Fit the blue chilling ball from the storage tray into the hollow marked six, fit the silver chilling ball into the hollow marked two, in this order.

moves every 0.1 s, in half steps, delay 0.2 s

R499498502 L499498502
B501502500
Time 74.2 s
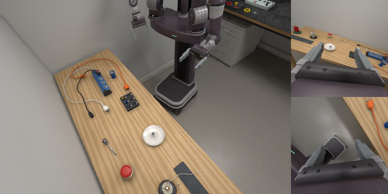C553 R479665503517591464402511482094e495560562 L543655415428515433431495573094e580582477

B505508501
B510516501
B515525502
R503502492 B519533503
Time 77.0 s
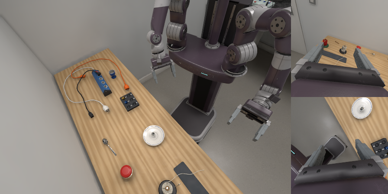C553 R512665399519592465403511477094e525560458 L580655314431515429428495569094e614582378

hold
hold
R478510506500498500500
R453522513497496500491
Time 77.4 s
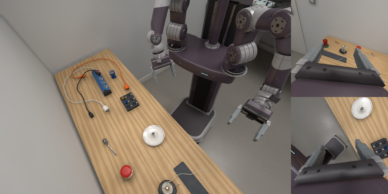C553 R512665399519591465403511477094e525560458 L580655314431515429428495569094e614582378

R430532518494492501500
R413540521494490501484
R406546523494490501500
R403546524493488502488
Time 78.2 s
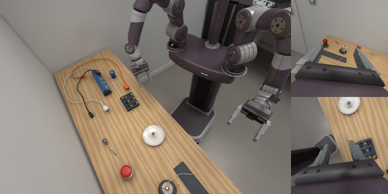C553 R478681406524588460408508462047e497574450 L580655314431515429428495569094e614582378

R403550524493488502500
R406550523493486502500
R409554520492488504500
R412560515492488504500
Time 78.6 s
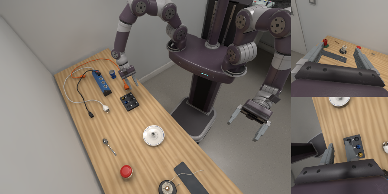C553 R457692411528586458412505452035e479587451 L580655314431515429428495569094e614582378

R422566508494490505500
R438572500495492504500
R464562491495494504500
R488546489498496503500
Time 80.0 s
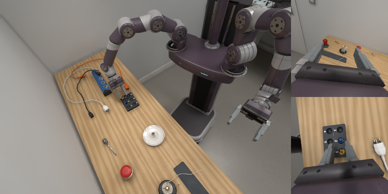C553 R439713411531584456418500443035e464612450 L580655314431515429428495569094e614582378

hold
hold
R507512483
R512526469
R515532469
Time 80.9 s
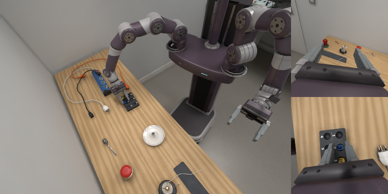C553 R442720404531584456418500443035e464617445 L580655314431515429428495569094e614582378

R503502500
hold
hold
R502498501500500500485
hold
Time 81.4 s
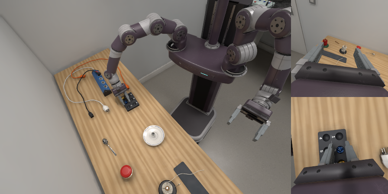C553 R443722403531584456418500443035e464619444 L580655314431515429428495569094e614582378

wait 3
R502498501500500500495
hold
hold
R502484501
R500468503
R503452512500504500500
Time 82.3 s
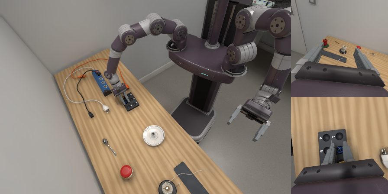C553 R443722403531584456418500443024e464618444 L580655314431515429428495569094e614582378

R507444528502506501500
R517464552502508501500
R521492570503510500500
R516514559503508500500
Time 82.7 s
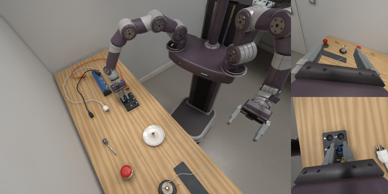C553 R443712407528585455416499446024e467607449 L580655314431515429428495569094e614582378

R510522537
R507516518500502500500
hold
R500498503
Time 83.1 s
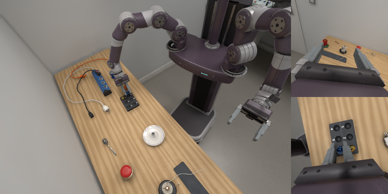C553 R447715418526585455413500450024e466607454 L580654314431515429428495569094e614582378

hold
R502500501
R500514500
R500526500
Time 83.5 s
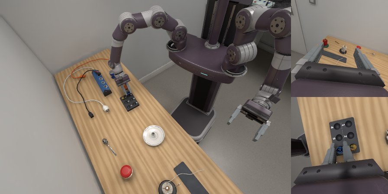C553 R446716418526585455413500451024e466608454 L580655314431515429428495569094e614582378

R499524502
R502516501
R502508501
R502498501
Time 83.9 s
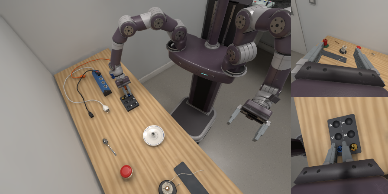C553 R446720418526585455413500450020e465612454 L580654314431515429428495569094e614582378

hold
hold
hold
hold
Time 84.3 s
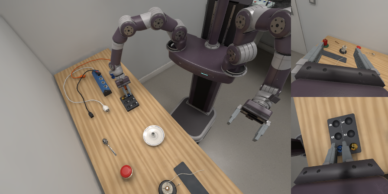C553 R446720418526585455413500451019e465611454 L580655314431515429428495569094e614582378

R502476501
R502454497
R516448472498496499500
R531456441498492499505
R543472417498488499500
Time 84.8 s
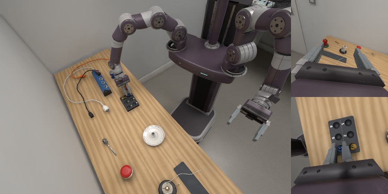C553 R446714417526585454413500450019e467606453 L580655314431515429428495569094e614582378

R549488409498486499507
R550496408497486498500
R547496408497486498507
R548496407497486498500
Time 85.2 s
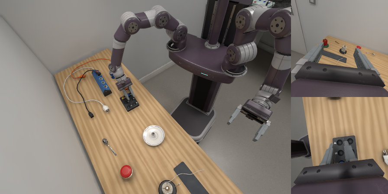C553 R456710399531585457418500443031e473604440 L580655314431515429428495569094e614582378

R550496408497486498506
R550496408496486499500
R550498408496484499500
R548496407497486498500
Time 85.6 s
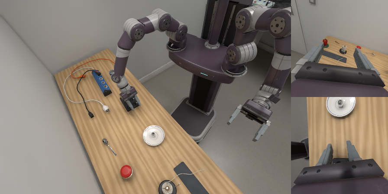C553 R466709379536584459425501434044e479606427 L580655314431515429428495569094e614582378

R548498407497486498500
R547500413496488499500
R545502419496490499500
R535506439497492498500
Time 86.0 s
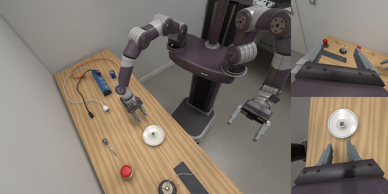C553 R477709359542583463432501426044e485612415 L580655314431515429428495569094e614582378

R524510461
R513508482497498500500
hold
hold
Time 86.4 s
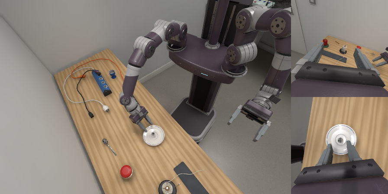C553 R484711347545582464436501423044e488618410 L580655314431515429428495569094e614582378

hold
R499498502
R500502500
R510516493
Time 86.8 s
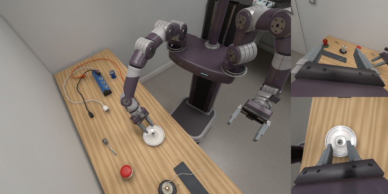C553 R484711347544582463436500423044e488618410 L580655314431515429428495569094e614582378

R519532487
R522540484
R522538484
R517530487
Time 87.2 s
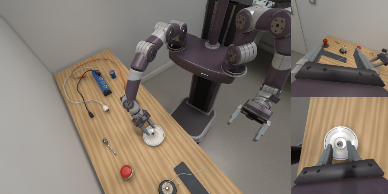C553 R488717344545582464437500423044e490623408 L580655314431515429428495569094e614582378

R511520491
R507510498
hold
hold
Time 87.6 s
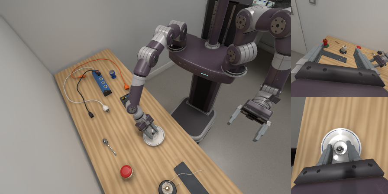C553 R490722342544582464437500423044e491628406 L580655314431515429428495569094e614582378

hold
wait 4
R498498503500500500476
hold
R500498503
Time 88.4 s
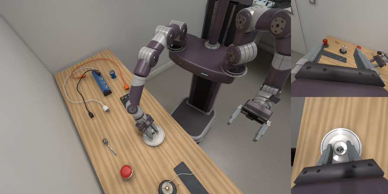C553 R490722342544582463436500423044e491628406 L580655314431515429428495569094e614582378

hold
hold
R500498503498500499495
hold
R499498502500500500500
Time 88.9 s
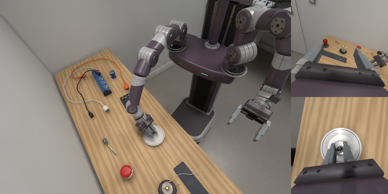C553 R490722342544582463436500423024e491628406 L580655314431515429428495569094e614582378

hold
R502498501
R502490501
R500474503
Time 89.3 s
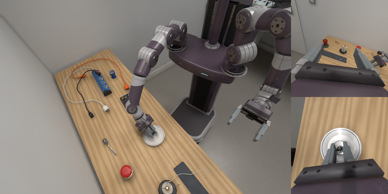C553 R490722342545582463436500423024e491628406 L580655314431515429428495569094e614582378

R495456511500502500500
R481442526500504500500
R466450547502506501500
R449472569503508500500
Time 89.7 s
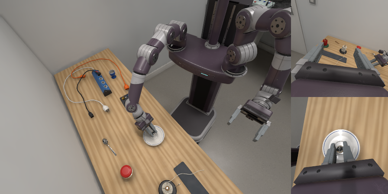C553 R489716343544582462435500424024e490620408 L580655313431515429428495569094e614582378

R439490584503508500500
R435498589502508501500
R435500589502510501500
R436500587502510501500
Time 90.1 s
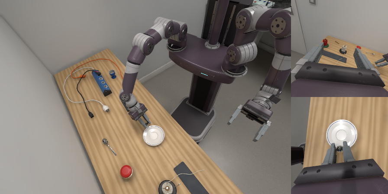C553 R478711358541582460431500428024e483612418 L580655314431515429428495569094e614582378

R436500587504510501500
R435500589504510501500
R438500588502510501500
R438500588502510501500
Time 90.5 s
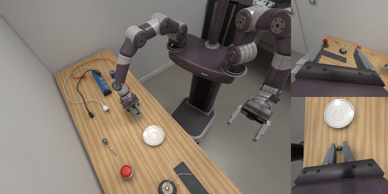C553 R463711376537583458425500434024e475610429 L580655314431515429428495569094e614582378

R437504586503510502500
R437512583502510501500
R448518571502508501500
R465522551
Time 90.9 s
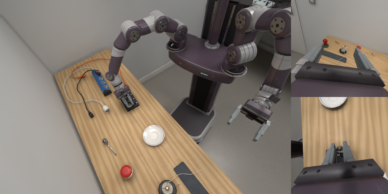C553 R449711394533584456420500440024e468611441 L580655314431515429428495569094e614582378

R480518530502502501500
R492508514
hold
hold
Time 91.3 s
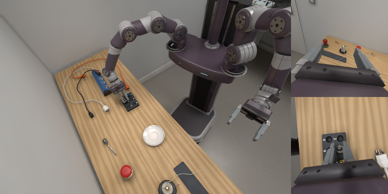C553 R442716403532584456418500442024e465614445 L580655314431515429428495569094e614582378

hold
hold
hold
R503498500
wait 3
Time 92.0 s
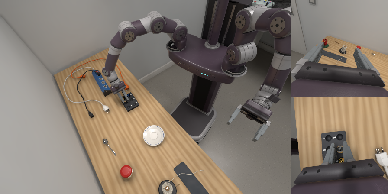C553 R442716403532584456418500442024e465614445 L580655314431515429428495569094e614582378

R502512501
R502526501
R502524501
R502516501
R502510501
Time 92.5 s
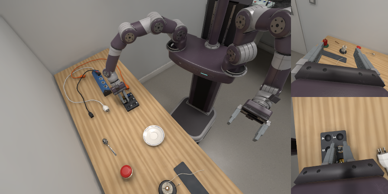C553 R442720403532584456419501442024e464618445 L580655314431515429428495569094e614582378

R502508501
R502504501
hold
hold
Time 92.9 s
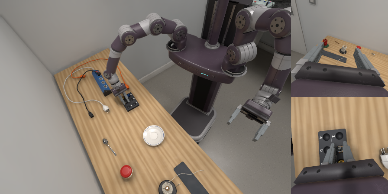C553 R442722403532584456418500442024e463620445 L580655314431515429428495569094e614582378

R502500501500500500510
R502498501
hold
hold
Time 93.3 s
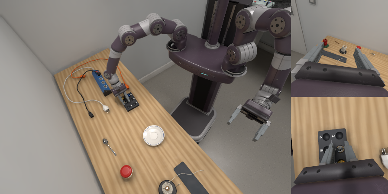C553 R442722403532584456418500442034e463620445 L580655314431515429428495569094e614582378

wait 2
R500478503
R499454504500500500515
R497430508
R493416512500500500540
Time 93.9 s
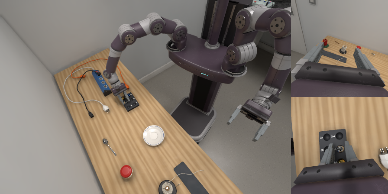C553 R442718403531584456418500442043e464616445 L580655314431515429428495569094e614582378

R492416514500500500535
R491426513
R491440513501500498510
R493458510
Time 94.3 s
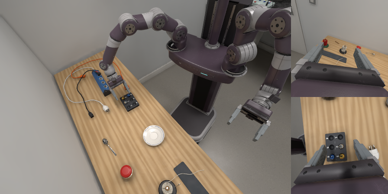C553 R440701406531584456418500443084e468603448 L580655314431515429428495569094e614582378

R500470507500500500500
R504484505499500502500
Re497484498
hold
